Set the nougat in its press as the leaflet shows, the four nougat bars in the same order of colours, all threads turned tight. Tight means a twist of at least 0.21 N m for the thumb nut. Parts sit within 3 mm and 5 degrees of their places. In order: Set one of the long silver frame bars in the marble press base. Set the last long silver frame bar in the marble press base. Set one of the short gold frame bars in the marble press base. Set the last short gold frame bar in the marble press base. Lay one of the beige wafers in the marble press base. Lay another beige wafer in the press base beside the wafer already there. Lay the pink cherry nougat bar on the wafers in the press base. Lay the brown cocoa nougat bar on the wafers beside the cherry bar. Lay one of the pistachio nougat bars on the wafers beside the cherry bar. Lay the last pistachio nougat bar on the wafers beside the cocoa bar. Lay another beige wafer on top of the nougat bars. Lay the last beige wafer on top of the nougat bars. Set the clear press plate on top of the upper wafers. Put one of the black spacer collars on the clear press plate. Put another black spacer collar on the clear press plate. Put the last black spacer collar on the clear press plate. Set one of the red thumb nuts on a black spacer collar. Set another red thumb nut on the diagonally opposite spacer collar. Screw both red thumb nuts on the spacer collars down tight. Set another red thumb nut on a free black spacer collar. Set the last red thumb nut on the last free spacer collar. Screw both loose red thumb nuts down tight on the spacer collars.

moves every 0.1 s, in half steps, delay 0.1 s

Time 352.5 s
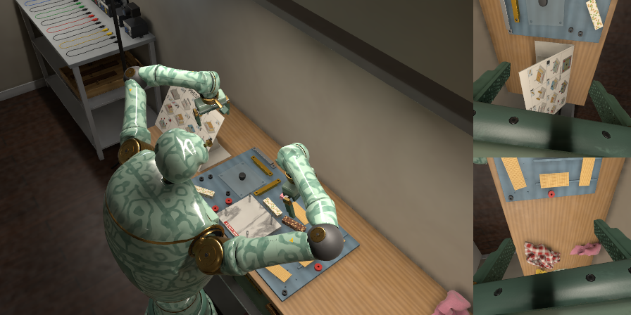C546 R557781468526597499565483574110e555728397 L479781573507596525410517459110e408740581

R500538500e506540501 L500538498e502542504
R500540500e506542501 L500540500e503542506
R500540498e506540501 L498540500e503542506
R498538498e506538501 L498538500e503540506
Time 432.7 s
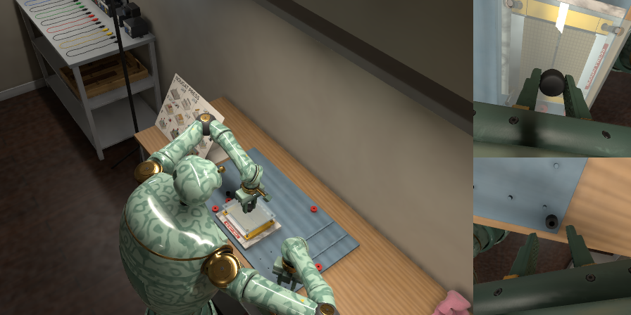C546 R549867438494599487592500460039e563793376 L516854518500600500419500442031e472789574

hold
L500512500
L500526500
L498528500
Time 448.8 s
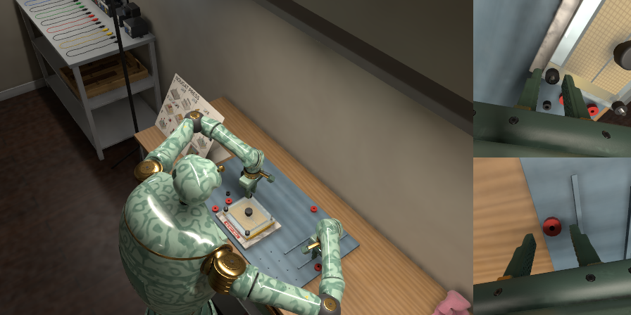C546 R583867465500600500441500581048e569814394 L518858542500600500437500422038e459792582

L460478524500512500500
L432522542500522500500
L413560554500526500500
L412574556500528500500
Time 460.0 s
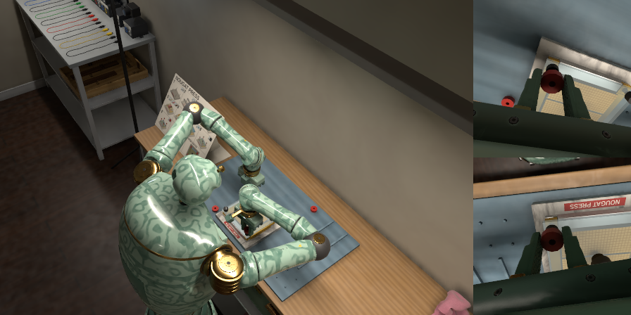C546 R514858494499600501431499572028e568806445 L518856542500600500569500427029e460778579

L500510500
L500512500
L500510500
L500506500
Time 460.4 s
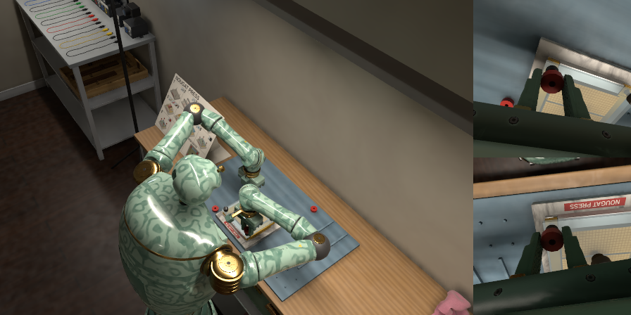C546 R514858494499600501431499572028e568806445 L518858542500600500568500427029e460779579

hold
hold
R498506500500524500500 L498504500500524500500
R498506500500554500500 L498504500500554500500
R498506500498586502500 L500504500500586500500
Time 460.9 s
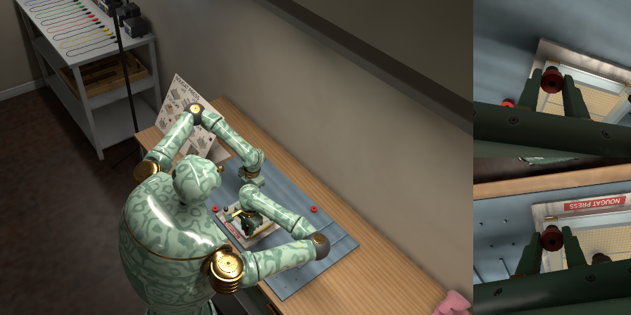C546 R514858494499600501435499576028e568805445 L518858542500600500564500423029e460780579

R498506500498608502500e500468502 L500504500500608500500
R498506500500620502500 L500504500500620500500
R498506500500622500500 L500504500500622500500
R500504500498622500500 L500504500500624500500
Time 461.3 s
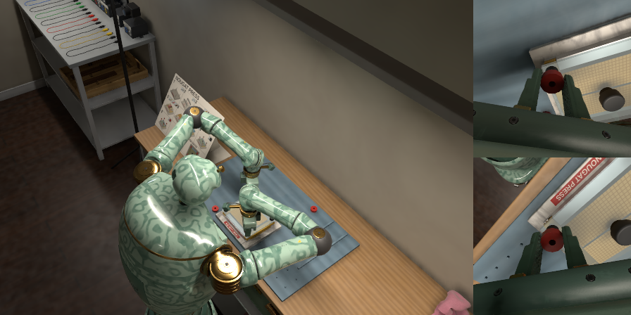C546 R514858494499600501502499600028e568798445 L518858542500600500497500400029e460787581

R500504500498624502500e494460503 L498504500500624500500
R500504498498624502500 L498504500500624500500
R500504498498626502500 L498504500500624500500
R500504498498626502500e492464503 L498504500500624500500
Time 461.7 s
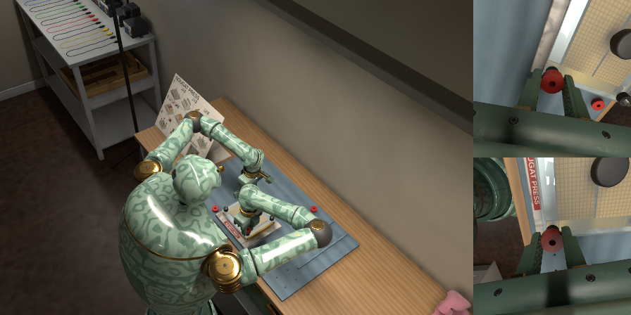C546 R514858494499600501578500562027e567788446 L518858542500600500421500439029e459794583

R500504498498622502500 L498504500500624500500
R500504498498624502500 L498504500500624500500
R500504498498624502500 L498504500500624500500
R500504496500624502500 L498504500500624500500
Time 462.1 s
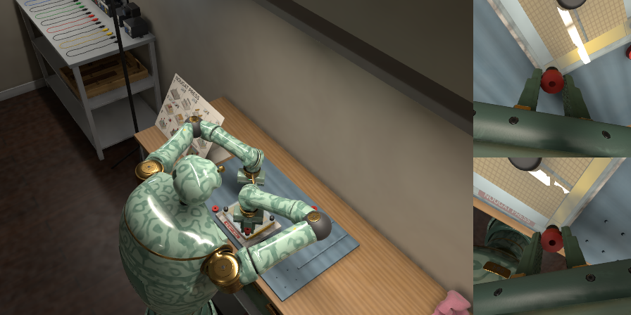C546 R514858494500600501598500478027e564779447 L518858542500600500403500523029e459801583

R500504496500620502500 L498504500500620500500
R498502498500600502500e486470504 L498504500500600500500
R498502498500568502512 L498504500500568500510e500530496
R498502498500516502500 L498504500500516500500
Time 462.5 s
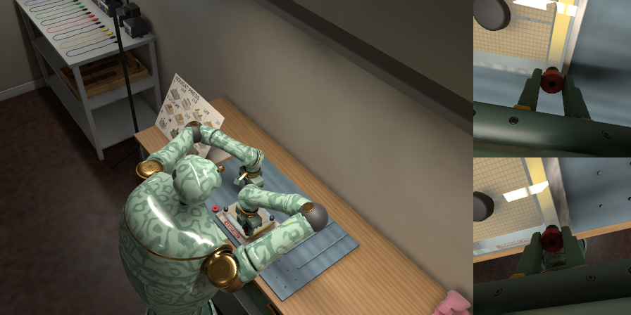C546 R515858494500600501550501414027e560770448 L518858542500600500451500587029e459808583

R498502498500464502500 L498502500500464500500
R500500500500420500500 L500498500502420500500
R500500500500392500500 L500500498500392500500
R498500500500382500500 L500500498500380498500
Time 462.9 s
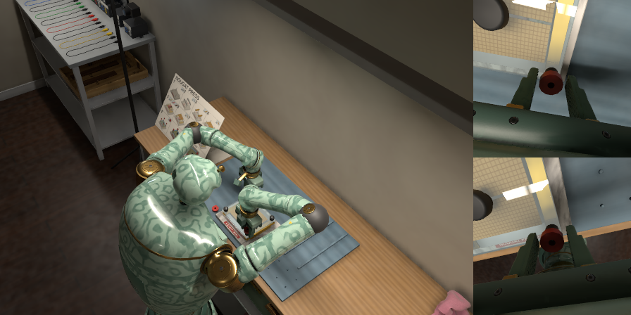C546 R514858494499600500565501424039e562773447 L518859542500600500436500577039e459807583

R498502500500378500500 L500500500500378498500
R498502498502378498500e517552494 L500500500500380500500
R500502498502378498500 L498500500498378500500
R500502500500378500500 L500500498498378500500
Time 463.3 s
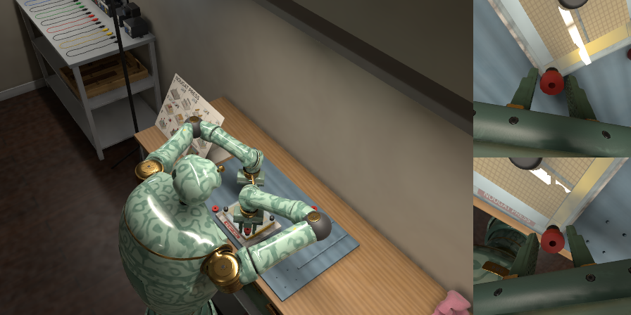C546 R514859494499600500600501501039e565783446 L518859542500600500400500500039e459800583

R498502500500378500500 L500500498500378500500
R498500500502378498500 L500500500500378500500
R500500498502378498500e506546497 L498500500500378500500
R500500498500378498500 L498500498500378500500
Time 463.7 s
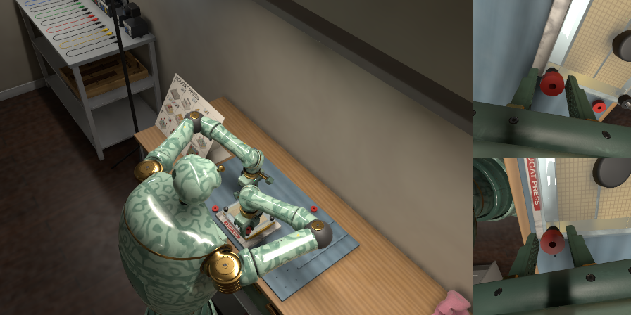C546 R514859494499600500562500578039e567792446 L518859542500600500437500422039e459793582

R500502500500378500500 L500500498500378500500
R500502500500378500500 L500500498500378498500
R498502498502382500500e498546498 L500500500500382498500
R498500498502402498500 L498500500498402500500e501478494
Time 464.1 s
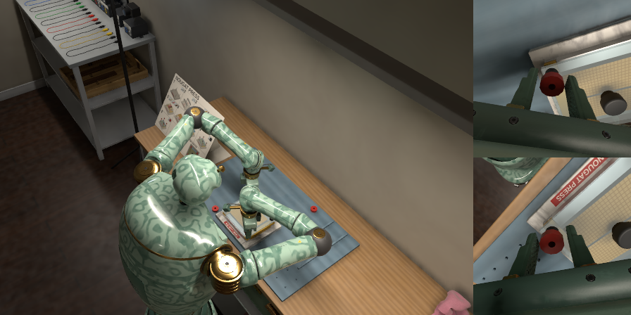C546 R514859494499600500479500598039e568801445 L518860542500600501520501402039e460785581

R500500500500434498479 L498498500498432500479
R500500500500486500500 L500500500500486500500
R500498500500538500500 L500498500500538500500
R500498500500582500500e500474500 L500500498500582500500
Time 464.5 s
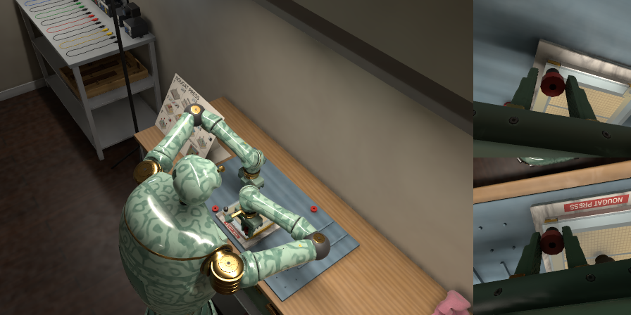C546 R514859494499600500436499577029e568806445 L518860542500600500563500422039e461782580

R500498500500610500500 L498500500500608500500
R500498500500622500500 L500500500502620500500
R500498500500624502500 L500500500502622500500
R500498498500622502500 L500500500500622500500
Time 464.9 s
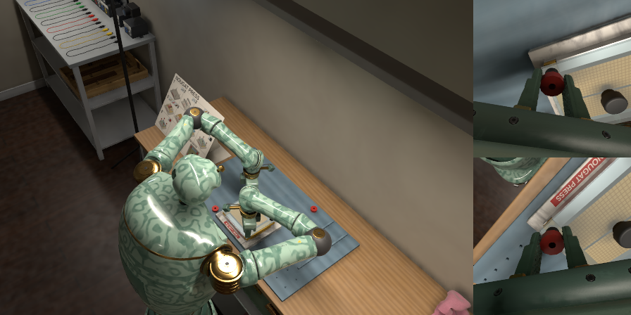C546 R514859494499600500491500600029e568799445 L518860542500600500508500400028e460788581

R500498498500622500500e496460502 L500500500500622500500
R500498498498622500500 L498500500502622500500
R500498498498622502500 L498500500502622500500
R500498498500624502500 L498500500500622500500
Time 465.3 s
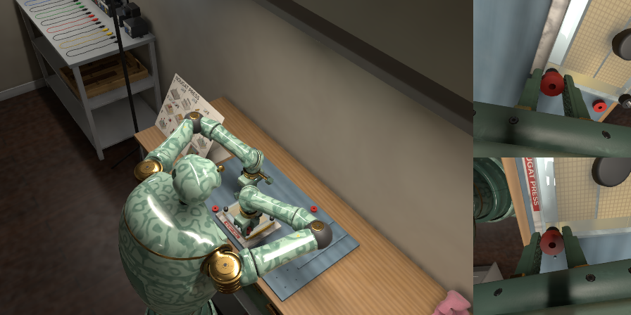C546 R514860494499600501579500562029e567790446 L518860542500600500421500439028e459795583

R500498498498622500500 L498500500500622500500
R500498498498622500500 L498500500502622500500
R500498498498624502500e486458504 L498500500502624500500e498540500
R498498498500622502500 L498500500502622500500
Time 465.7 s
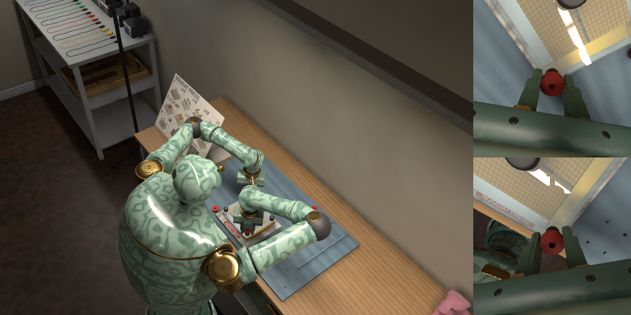C546 R514860494499600500597501477029e564780447 L518860542500600500403500524028e459802583

R498498498500618502500 L498500500500618500500
R498498498500598502500 L498500500500598500500
R498498498500572502500 L498500500500572500500
R498498498500538500500 L498500500500538500500
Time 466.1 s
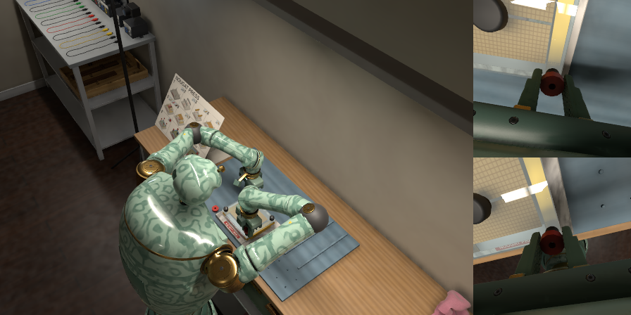C546 R515860494499600501549501413029e561772448 L518860542500600500451500587028e458809583

hold
hold
hold
R498498498500476500511 L498498500500474500511
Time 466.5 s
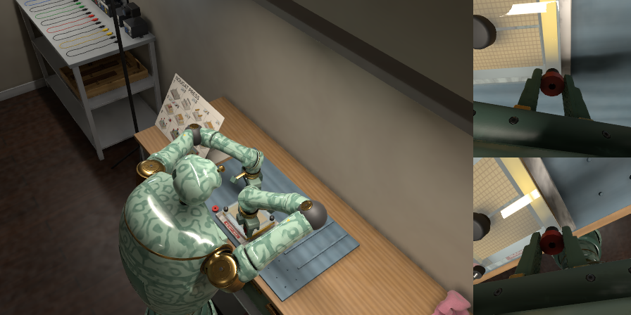C546 R515860494500600501534501406029e560770449 L518860542500600500467500594028e458811582

R498498498500446500500e515524492 L498498500500446500500
R500498498500414500500 L498498500500414500500
R500498500500392500500 L498500498500392500500
R500498500500380498500 L500500498500380500500
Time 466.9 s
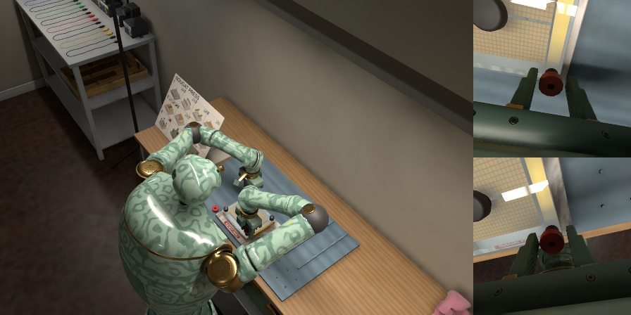C546 R514859494499600500564501424040e562774448 L518860542500600500436500577039e458808583

R500500500502378498500e517550494 L500498498498378500500
R500500500502378500500 L500498498498378500500
R500500500500378500500 L500498498500378500500
R498500498500378498500 L500498498500380500500e502472498
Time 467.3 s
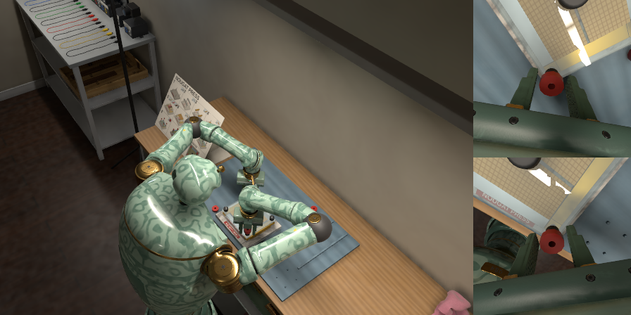C546 R515859494499600501600501501040e566784446 L518860542500600499400500500039e459800583

R498500498502378498500 L498498498500378500500
R500500500502378498500 L500498500498378500500
R500500500500380498500e506546497 L500500500498378500500
R498498500500378498500 L500500500500378500500
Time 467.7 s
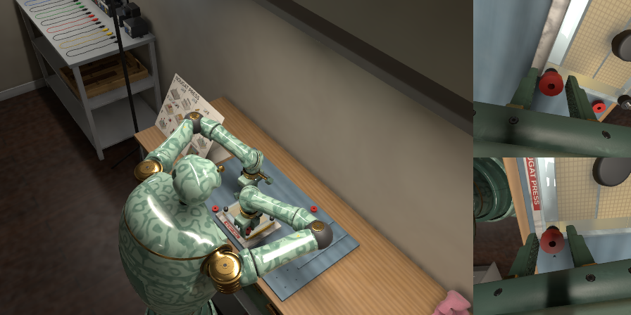C546 R515859494499600501562500578040e568792445 L518860541500600500437500423039e459794583

R498498500500378498500 L500498498500378500500
R500500500502378498500 L500498498500378500500
R498500500502382500500e502546496 L500498500498384500500
R498500498500404500500 L498498500498404500500
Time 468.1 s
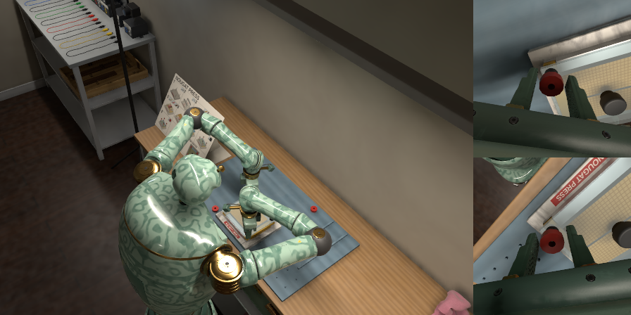C546 R515859494499600501479499598040e568801445 L518860541500600500520500402039e460786581

R500500500500434498479 L498498500500432500479
R500498500500486500500 L498498500500486500500
R500498500500538500500 L500500498500538500500
R500498500500582500500e500474502 L500500498500582500500
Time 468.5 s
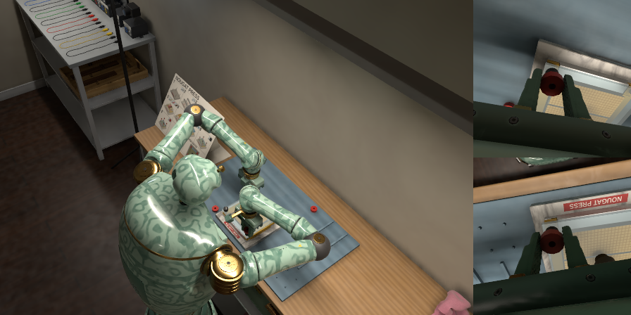C546 R514859494499600501437499577029e568806444 L518860542500600500562500422028e460782580

R500498500500610500500 L500500498500610500500
R500498500500622500500 L500500498500622500500
R500498500500622502500 L500500500500624500500
R500498500500622502500e496458502 L500500500502624500500
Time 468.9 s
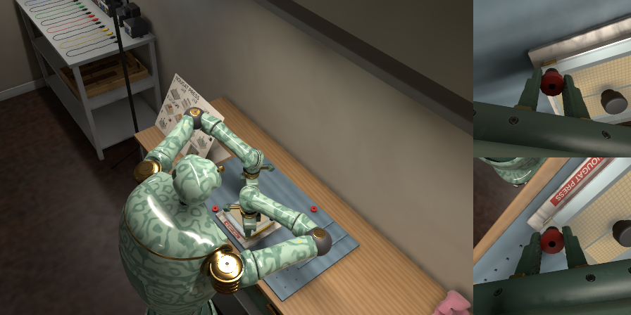C546 R514859494499600501503499600029e568799445 L518860542500600500497500400028e460788582

R500498500498624502500 L500500500502624498500
R500498500498622502500 L500500498500622498500
R500498500498622502500 L500500498502622500500
R500498500498622502500e489458505 L500500500502622500500
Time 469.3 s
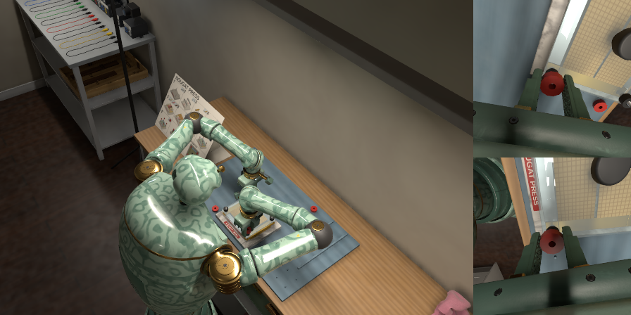C546 R514859494499600501579500561029e567789445 L518860542500600500420500440028e459796583

R500498500500622502500 L500500498500622498500
R500498500500622502500 L500500498500622498500
R500498500498622502500 L500500500500622500500
R500498500500622502500e485462506 L500500500500622500500
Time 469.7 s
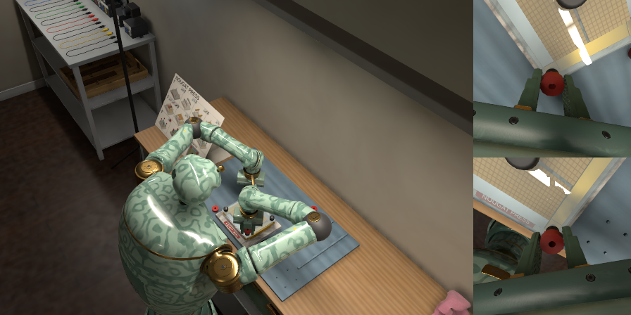C546 R514859494499600501597501477029e565780447 L518860542500600500403500524028e459803583

R500498500500618502500 L500498500500618500500
R500498500500598502500 L498498500500598500500
R500498500500568502510 L498498500500568498511
R500496500500514500500 L500498500500514500500
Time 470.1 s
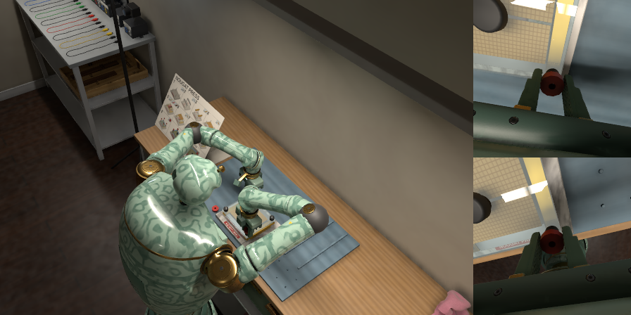C546 R514860494499600500549501413029e561772448 L518860542500600500452500588028e459809583

R500498498500462500500 L500500498500462500500
R500500498502418500500 L500500498500418500500e500482502
R498500498502392500500 L498500498500392500500
R498500500500380498500 L498498500500380500500
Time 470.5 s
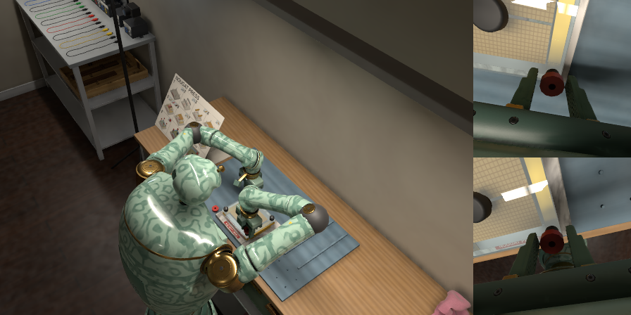C546 R515859494499600501564501423039e562774447 L518860541500600500437500578039e458808583

R498500500500378498500e519550494 L500498500500378500500
R500500500500378498500 L500498500498378500500
R500500498502380500500 L500498498498378500500
R498498498502380500500 L498498498500378500500
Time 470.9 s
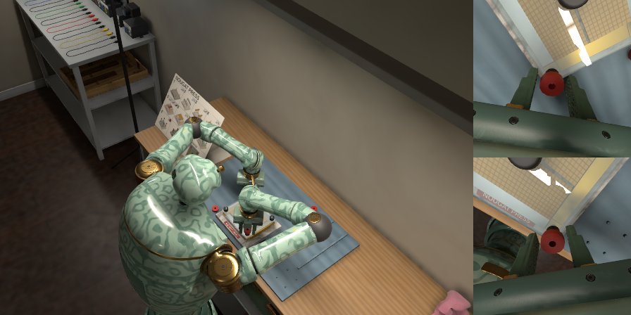C546 R514859494499600500600501501039e566783446 L518860542500600500400500501039e459801583

R498500498500378498500 L498498498500378500500
R500500500500378498500 L500498500500378500500
R500500502502376498500e506548497 L500500500498378500500
R500500500502378498500 L500500500498378500500
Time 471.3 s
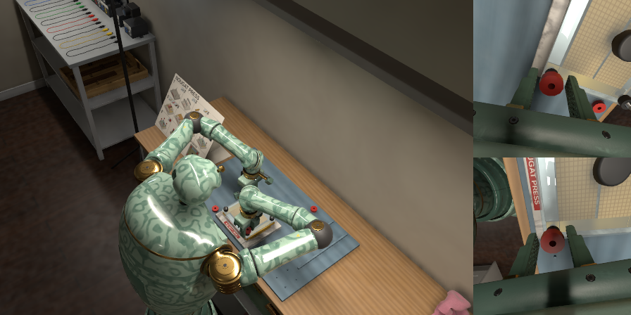C546 R514859494499600500563501578039e568791445 L518860542500600500437500423039e459793582

R498500498502378498500 L500498498500378500500
R498498498500378498500e502544498 L498498498500378500500
R500498500500382498500 L498498498498382500500
R500500500500402500500 L500498500498402500500
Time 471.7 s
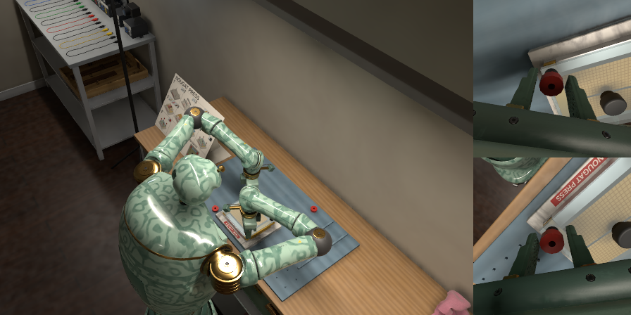C546 R514859494499600501479499598039e568801445 L518860541500600500520500402039e460785581

R498500500500434500479 L500500500500434500479
R498500498500488500500 L500500498500488500500
R500500500500538500500 L498498498500538500500
R500500500500582500500e502474500 L500498498500582500500
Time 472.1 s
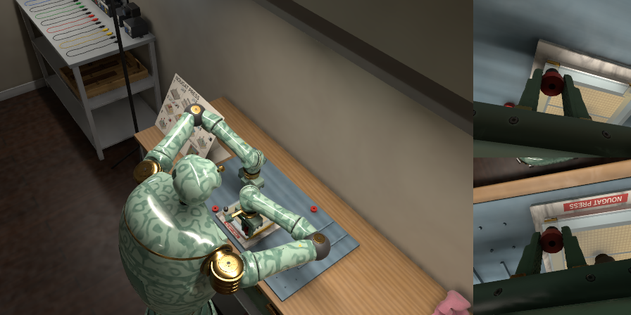C546 R514859494499600500437499578027e568806444 L518860542500600500562500422027e461781579

R500500500500610500500 L500498498500610500500
R500500500500622500500 L500498498500622500500
R500500500500624500500 L500498498500624500500
R500498500500622502500e496460502 L500498498500624500500
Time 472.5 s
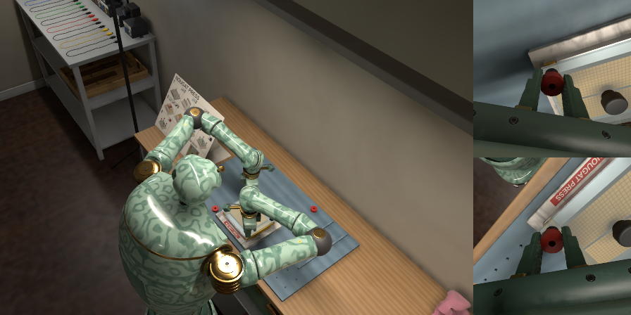C546 R514859494499600501503499600027e568798445 L518860542500600500497500400027e460788581

R500498500500622502500 L500498500500624500500
R500498500500622502500 L500498500502624500500
R500498500500622502500 L500498500502622498500
R500498500500624502500e490460503 L500498500500622498500
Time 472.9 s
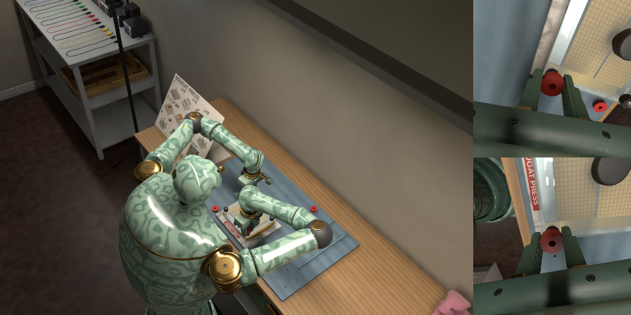C546 R514859494500600501579500561027e567789446 L518860542500600500420500440027e459795583

R500498500500624502500 L500498500502624498500
R500498500500622504500 L500498500502622498500e498540500
R500498500500622504500 L500498500502620500500
R500498500500624504500 L500498500502622498500
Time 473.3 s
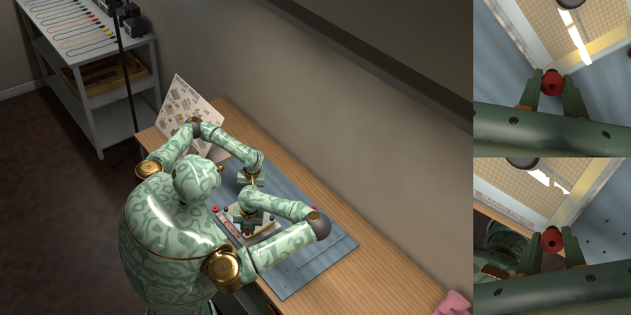C546 R514859494500600501597500477027e565780447 L518860542500600500403500524027e459803583

R500498500500620502500 L500498500500620498500
R500498500500598502500 L500498500500598500500
R500498500500572502500 L498498500500570500500
R500498500500540502500 L500498500500538498500
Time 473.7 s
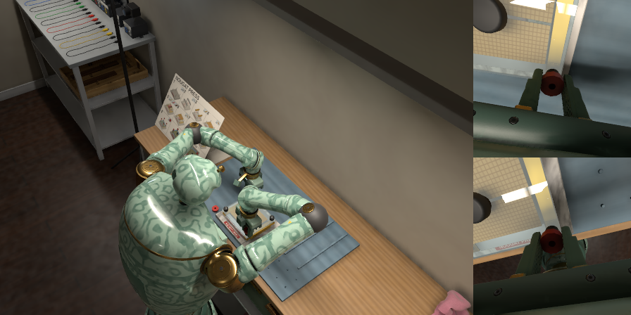C546 R514859494500600500549501413027e561771448 L518860542500600500452500588027e459810582

hold
L500498500500502500500
hold
hold
R500498500500474500512e511518495 L498498500500474500512
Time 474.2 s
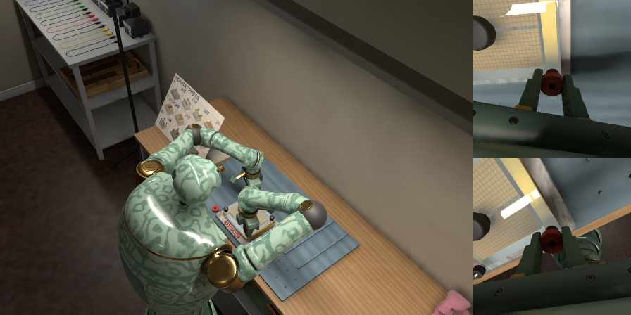C546 R514859494499600500533501406027e560769449 L518860542500600500468500595027e459811582

R500498500500446500500 L498498500500446498500
R500498498500414500500 L500498498500416498500
R498500498500392500500 L500500498500392500500
R498500498500380500500 L500498498498380500500
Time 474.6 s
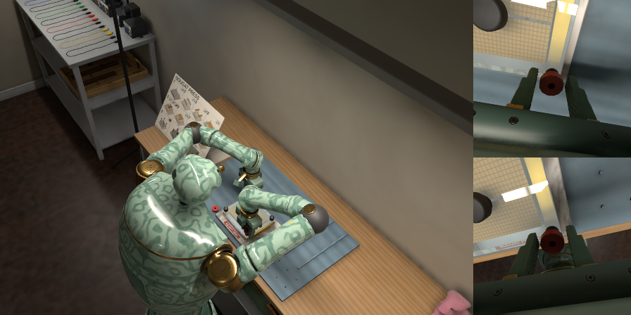C546 R515859494499600500564501423039e562774448 L518860542501600500437500578039e458808583

R498500500500378500500 L500498498498378500500
R498498500500378500500 L500498500498378500500e502472500
R500498500502378498500 L500498500500378500500
R500500500502378498500e513550494 L500500498500378500500
